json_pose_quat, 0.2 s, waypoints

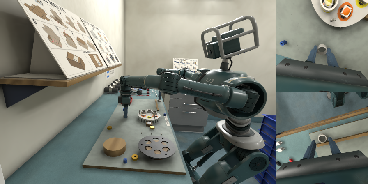R 332 -360 57, 0 0 -100, 4 100 0, 42. L 570 17 38, 0 1 -100, -18 98 0, 31. Base. Camera 455 828 392, 5 -97 -25, -100 -6 3
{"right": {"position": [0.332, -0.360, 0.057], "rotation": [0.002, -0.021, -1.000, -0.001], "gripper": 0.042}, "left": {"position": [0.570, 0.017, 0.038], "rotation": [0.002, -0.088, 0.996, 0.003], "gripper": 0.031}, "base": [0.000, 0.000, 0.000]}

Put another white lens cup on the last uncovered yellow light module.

{"left": {"position": [0.555, 0.019, 0.065], "gripper": 0.027}}
